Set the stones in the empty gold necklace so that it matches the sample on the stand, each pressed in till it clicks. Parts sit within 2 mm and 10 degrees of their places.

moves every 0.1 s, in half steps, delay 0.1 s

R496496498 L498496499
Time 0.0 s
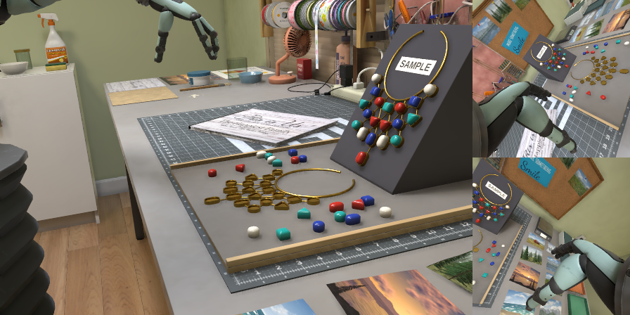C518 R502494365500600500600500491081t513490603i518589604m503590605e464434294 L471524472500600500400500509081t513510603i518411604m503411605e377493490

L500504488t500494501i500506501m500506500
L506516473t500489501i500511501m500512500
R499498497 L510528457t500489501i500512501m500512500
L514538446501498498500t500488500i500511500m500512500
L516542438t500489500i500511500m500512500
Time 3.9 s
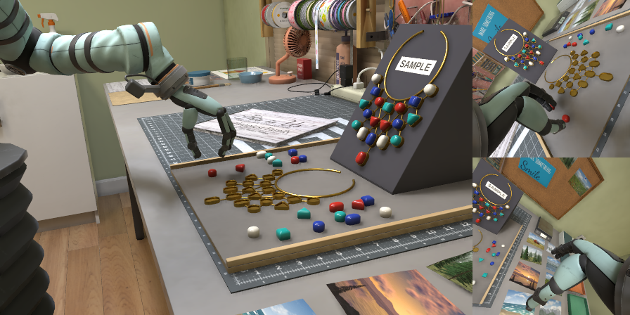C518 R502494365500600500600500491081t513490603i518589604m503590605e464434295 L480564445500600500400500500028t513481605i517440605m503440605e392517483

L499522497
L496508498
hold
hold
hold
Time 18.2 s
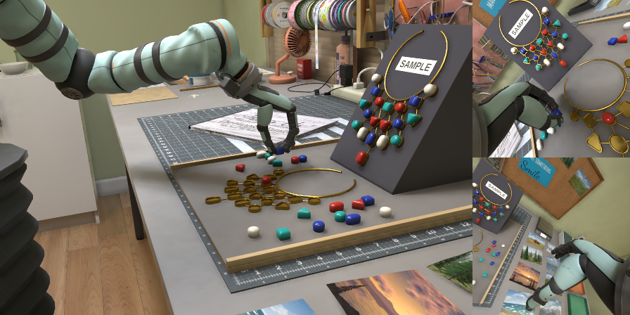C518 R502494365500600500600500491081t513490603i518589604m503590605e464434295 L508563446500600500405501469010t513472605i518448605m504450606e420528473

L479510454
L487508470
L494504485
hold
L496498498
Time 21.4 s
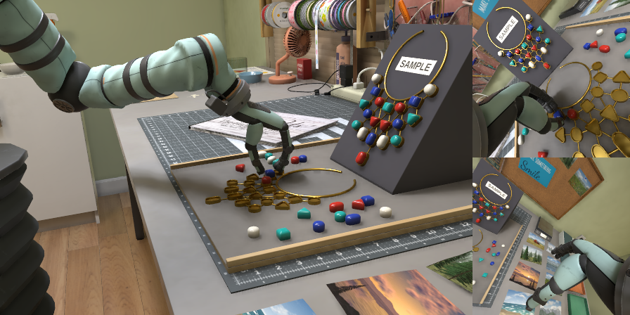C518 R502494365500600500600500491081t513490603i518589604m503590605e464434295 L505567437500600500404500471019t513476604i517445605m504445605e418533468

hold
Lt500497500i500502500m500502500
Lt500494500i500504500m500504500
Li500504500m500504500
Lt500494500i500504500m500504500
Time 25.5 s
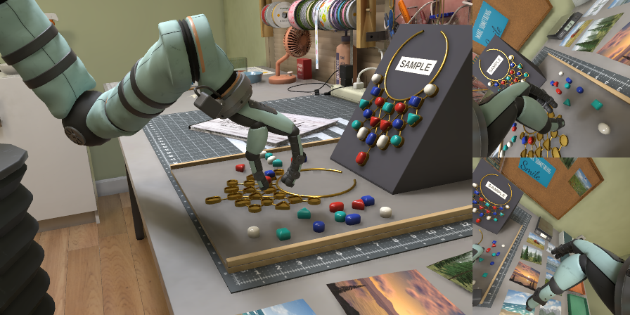C518 R502494365500600500600500491081t513490603i518589604m503590605e464434295 L505560398500600500404500471021t513478605i518444605m503444606e433543443

L499508431500502500500
L498504451
L498502471
L498500487
L497498496
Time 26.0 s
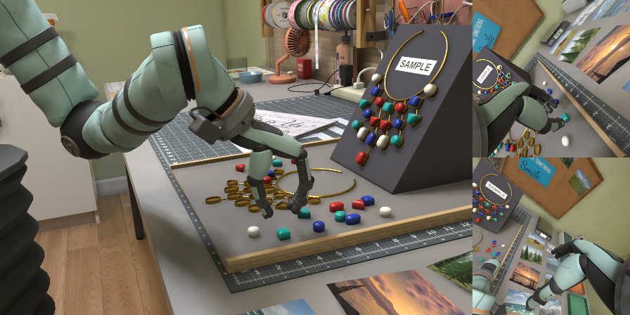C518 R502494365500600500600500491081t513490603i518589604m503590605e464434295 L505562384500600501404500471021t513478605i518444605m503444606e436545430

L498498499
hold
hold
L499524502498498499500
L499546502498496499500e498496520
L498538504500496500500e501496514
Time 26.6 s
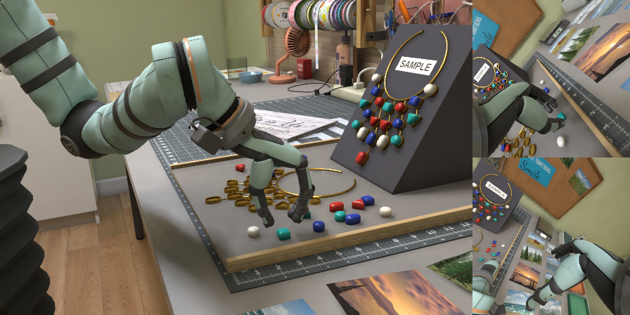C518 R502494365500600500600500491081t513490603i518589604m503590605e464434295 L505566384500600500404500470021t513478605i518444605m503444606e436545431

L497520501
hold
hold
hold
L497500501m501500500
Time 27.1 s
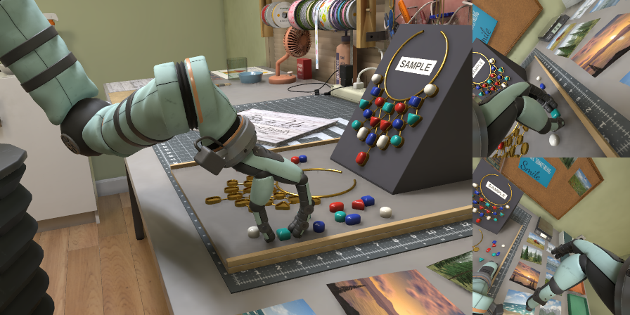C518 R502494365500600500600500491081t513490603i518589604m503590605e464434295 L505570384500600500405500469021t513478604i518444605m503444606e436544433

L497496501
hold
hold
hold
L498496499t500495500i500505500m499506500
hold
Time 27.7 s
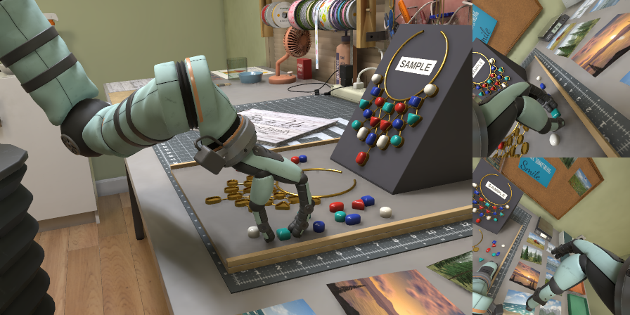C518 R502494365500600500600500491081t513490603i518589604m503590605e464434295 L505570384500600500405500469021t513478605i518444605m504444606e436545433

Lt500495500i500506500m500506500
Lt500495500i500506500m500506500
Lt499500500i500506500m500506500
Lt500496499i500502499m500501499
Lt500493498i500502498m500501498
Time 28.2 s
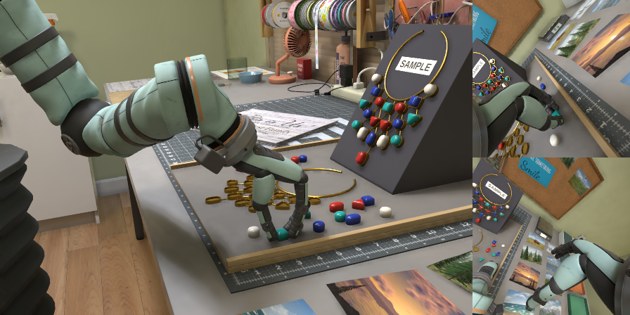C518 R502494365500600500600500491081t513490603i518589604m503590605e464434295 L505570384500600500405500469011t513475605i518451606m503451606e436545433

Lt501491498i500503499m500502499
L497496501t500491498i500504499
L498492499t500493498i500505499m500504499
L498486499
L498478499
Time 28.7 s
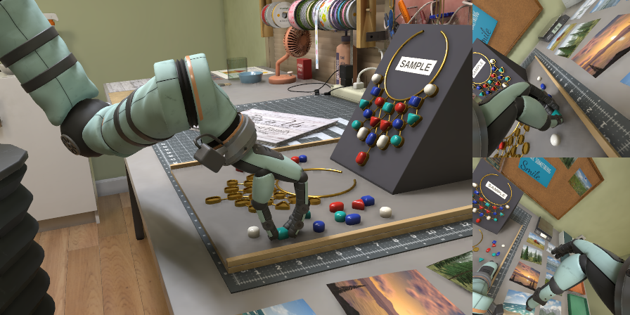C518 R502494365500600500600500491081t513490603i518589604m503590605e464434295 L505569384500600500405500469010t513473605i518450606m503450606e436545433

L497474505
L498474512
L498476529
L497482551e495494538
L496486569e490490556
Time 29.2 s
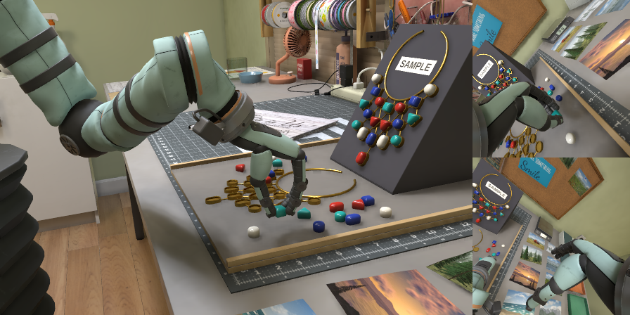C518 R502494365500600500600500491081t513490603i518589604m503590605e464434295 L505563389500600500405500469010t513473605i518450606m503451606e435545433

L495490579e483488564
L494496586
L495504588
L497508580
L496510566
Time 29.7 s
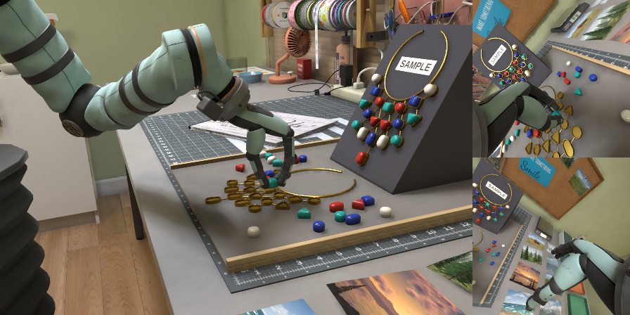C518 R502494365500600500600500491081t513490603i518589604m503590605e464434295 L504563413500600500405500469010t513473605i518450606m503451606e429541451

L495510550
L498506533e492484532
L498502520e498488520
hold
L498498499
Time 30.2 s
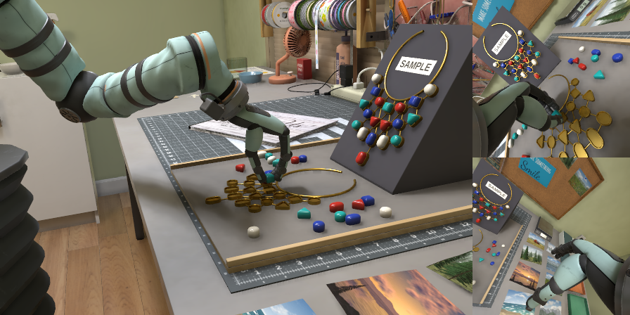C518 R502494365500600500600500491081t513490603i518589604m503590605e464434295 L504566424500600500405500469010t513473605i518450606m503451606e424537462

hold
hold
hold
L497498496500512500500
L497500496500522500500
L499502497500524500500
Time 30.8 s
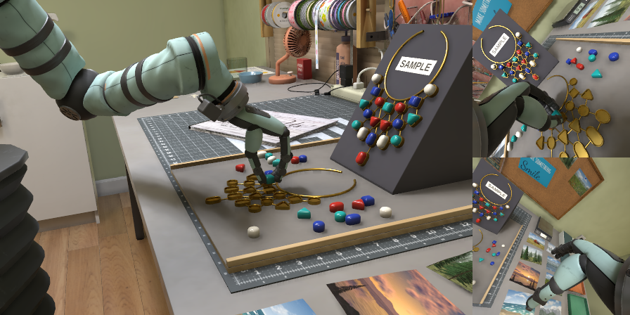C518 R502494365500600500600500491081t513490603i518589604m503590605e464434295 L504566423500600500403500475010t513473605i518450606m503451606e424536463

L497502496500522500500
L496504498500512500500
L498506499500504500500
L498508499
L498506499
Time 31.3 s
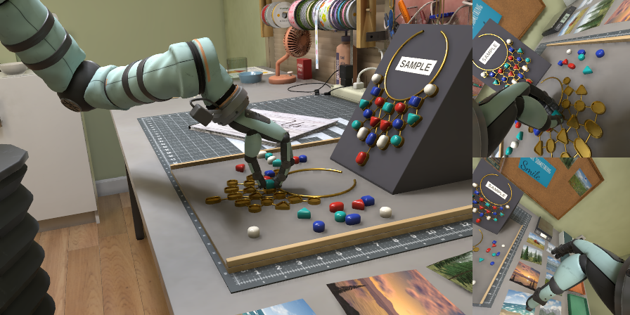C518 R502494365500600500600500491081t513490603i518589604m503590605e464434295 L504568423500600500401500488010t513473605i518450606m503451606e423533467

L499502497
Lt500494499
Lm501504499
hold
Lt500495499m501503499
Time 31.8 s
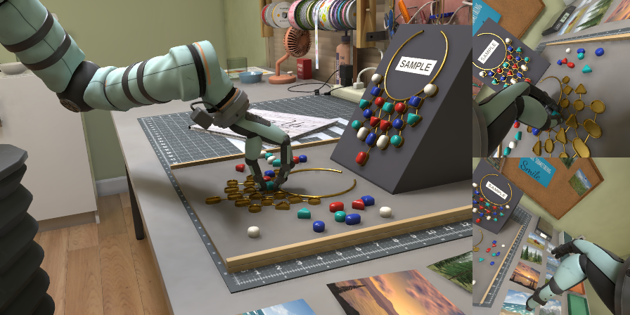C518 R502494365500600500600500491081t513490603i518589604m503590605e464434295 L504569423500600500401500488008t513473605i518453605m503451606e423533467

Lt500498500i500501500m500501500
L496498498t500500499i500499500m499499500
L496496498t500501500i500498500m499498500
Lt500502500i500497500m500497500
L498494499t500503500i500497500m500497500
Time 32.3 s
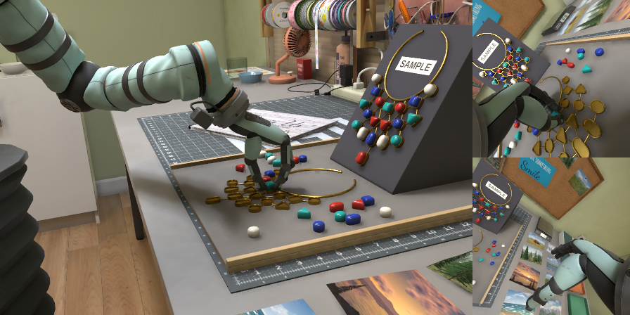C518 R502494365500600500600500491081t513490603i518589604m503590605e464434295 L504569423500600500401500488011t513474605i518451605m502450606e423533467

Lt500504500i500494500m500495500
L498490499t500502500
L498488499500498500500m501497499
L498490499500484500500
L496494500500474500500
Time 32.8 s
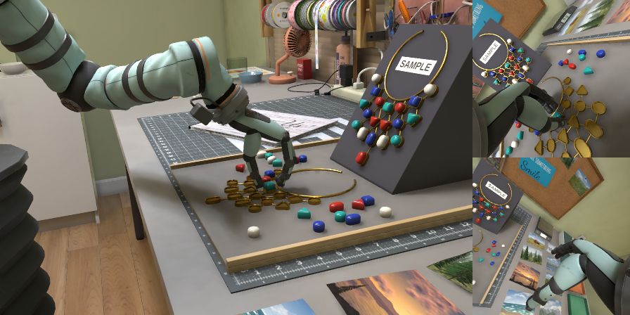C518 R502494365500600500600500491081t513490603i518589604m503590605e464434295 L504567423500600500401500485019t513477605i518445605m503445605e423533467

L496496498500482500500
hold
L498496499503498499500
hold
L498496499500500500500
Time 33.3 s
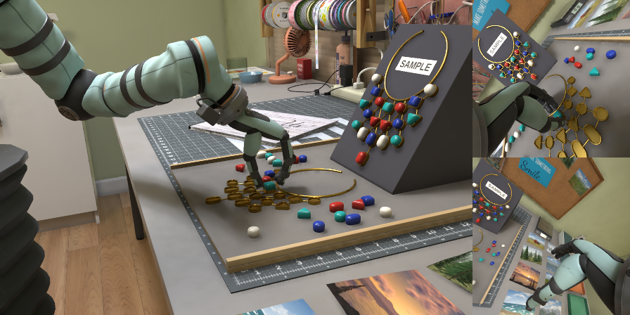C518 R502494365500600500600500491081t513490603i518589604m503590605e464434295 L504567423500600500403500474020t513477605i518445605m504444605e423536463

hold
Lt500494499i499502500m500502500
L498498499t500492499i499505500m500504500
hold
Lt500495500i500505500m500504500
Lt500497500i500505500m500504500
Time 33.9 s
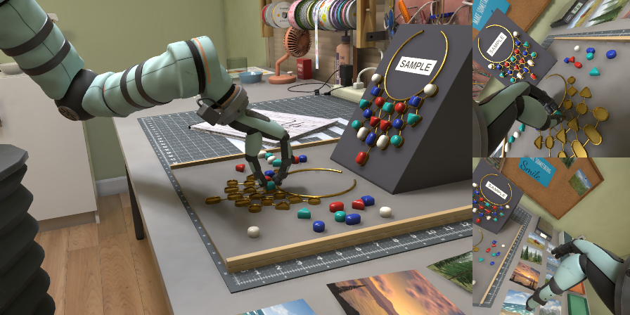C518 R502494365500600500600500491081t513490603i518589604m503590605e464434295 L504567423500600500403500474009t513470604i517449605m504448605e423536463

Lt500502500i500505500m500504500
Li500501500m500504500
Lm500505500
Lt500497499i500503499m500499500
Lt500494498i500505498m500500499
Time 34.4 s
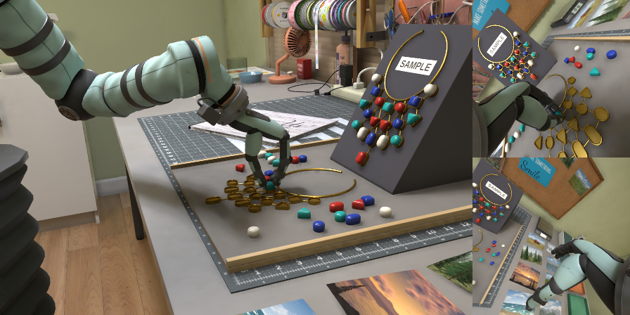C518 R502494365500600500600500491081t513490603i518589604m503590605e464434295 L504567423500600500403500474007t513472604i518452606m504453606e423536463

L496498498t500493499i500506499m500500499
L496504498t500496499i500503499
L498512499
L498518499t500497499i500503499
L498522499
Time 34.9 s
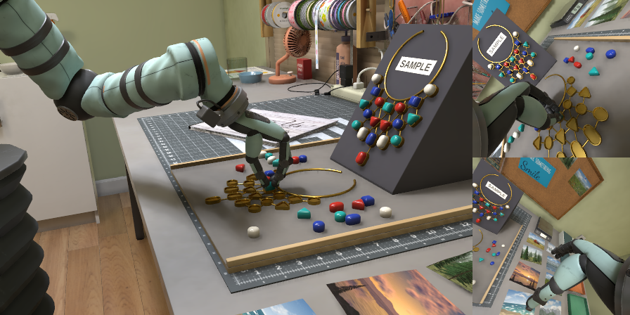C518 R502494365500600500600500491081t513490603i518589604m503590605e464434295 L504568423500600500403500474002t513468603i518454605m504452605e423536463

L497524501t501496500i499504499
L499520502t501497500
L499508502
L499498502
L499496502
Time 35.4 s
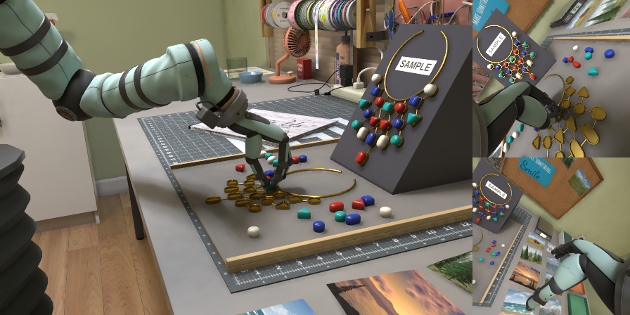C518 R502494365500600500600500491081t513490603i518589604m503590605e464435295 L504568423500600500403500475001t512466603i518455605m503450605e423536463

hold
Lt502496499i500503499m500503500
hold
Lm500503499
L497498501t501500500i500500499m500500499
L497496501t501506500i500493500m500496499
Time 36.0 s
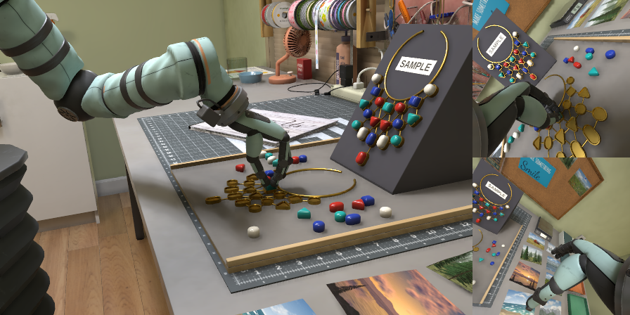C518 R502494365500600500600500491081t513490603i518589604m503590605e464434295 L504568423500600500403500474001t512467604i518456605m503451606e423537463

Lt501511501i500488500m500493500
L498494499t501511501i500488501m500493500
L498484499e507494504
L497474496t500503500i500497500m500498500
L497470489500506500500
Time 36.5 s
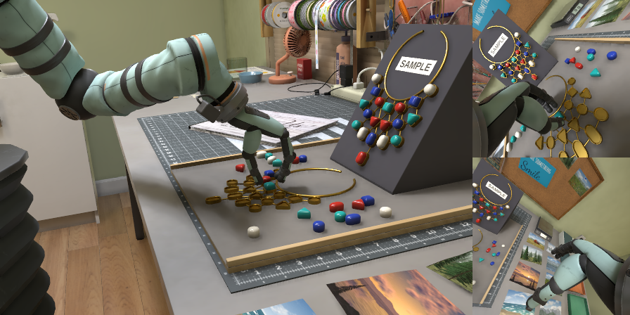C518 R502494365500600500600500491081t513490603i518589604m503590605e464434295 L504566423500600500403500474022t513478604i518443606m503443605e423536463

L494470478500512500500
L490476460500520500500
L486482442500526500500
L484486430500528500500
L483490420500530500500
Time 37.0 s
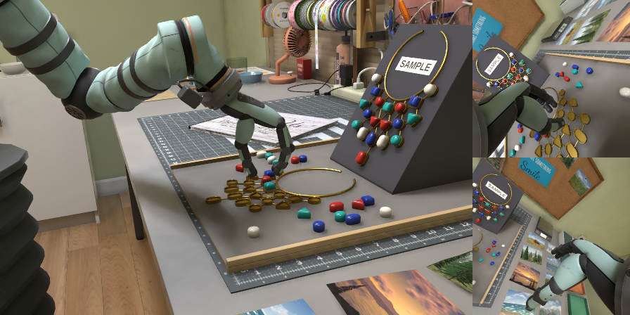C518 R502494365500600500600500491081t513490603i518589604m503590605e464434295 L501560413500600500400500491022t513478604i518443605m503443605e426536462

L482498417500530500500
L481502419500530500500e525504475
L482506429498530499500e523500483
L486508442498528499500
L491508458499522502500
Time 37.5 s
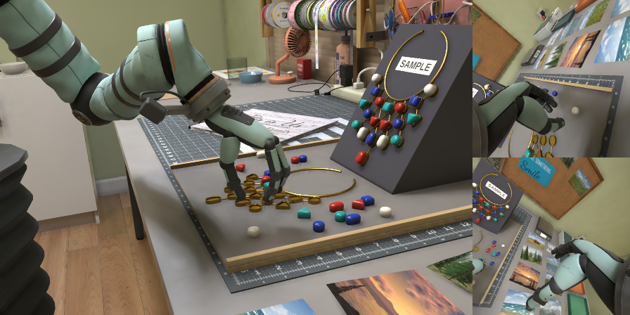C518 R502494365500600500600500491081t513490603i518589604m503590605e464434295 L497561392500600500402500520022t513478604i518443605m503443605e432537455

L494504474499516502500
L495500488
L497498496
hold
L498498499
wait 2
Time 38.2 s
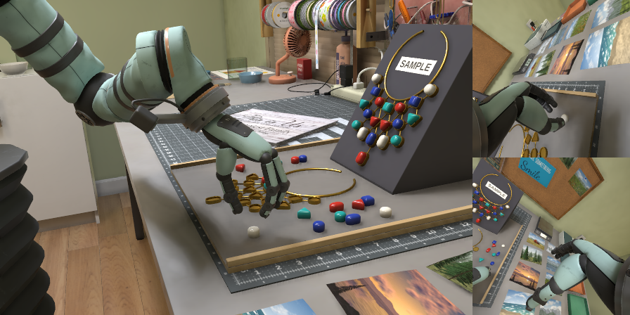C518 R502494365500600500600500491081t513490603i518589604m503590605e464434295 L496563387500600500404500529022t513478604i518443605m503443605e434537454

L497520501
L497542501
L498534499
L498514499
L498502499
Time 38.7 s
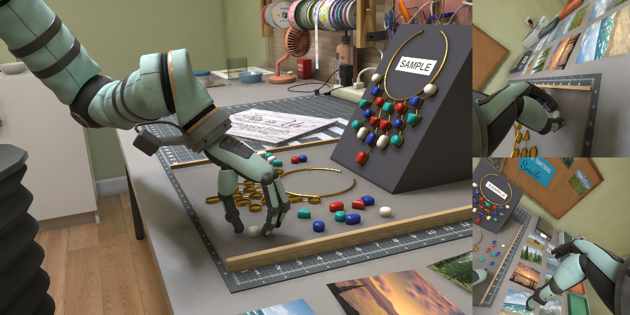C518 R502494365500600500600500491081t513490603i518589604m503590605e464434295 L496570387500600500404500529022t513478604i518443605m503443605e432538454

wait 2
Lt500497500i500502500m500503500
Lt500495500i500504500m500505500
L496496498i500504500
Lt500496500i500505500m500505500
Lt500496500i500505500m500505500
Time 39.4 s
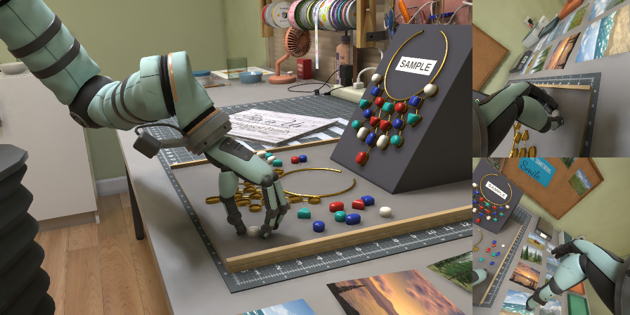C518 R502494365500600500600500491081t513490603i518589604m503590605e464434295 L496570387500600500404500529015t513474604i518446605m503447605e432538454

Li500505500m500505500
Lt499501500i500505500m500501500
L498496499t500498499i500501499m500501499
Lt500494498i499502499m500502499
Lt500494498i499500499
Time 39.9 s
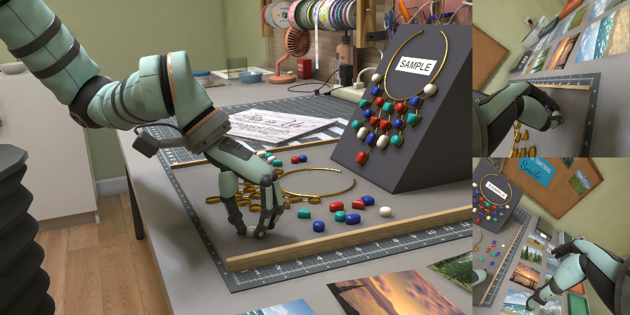C518 R502494365500600500600500491081t513490603i518589604m503590605e464434295 L496570387500600500404500529010t513473605i518451606m503451606e432538454

Lt500495499i500502500
L498494499
L498490499i500503499
L498482499
L500476500501502498500
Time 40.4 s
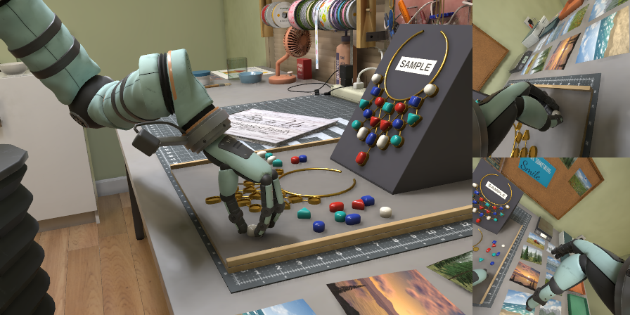C518 R502494365500600500600500491081t513490603i518589604m503590605e464434295 L496569387500600500404500529008t513472604i518450606m503450606e432538454

L501474510501506498500
L504474523500512500500
L509480546500520500500
L512486569500528500500
L514490586500532500500
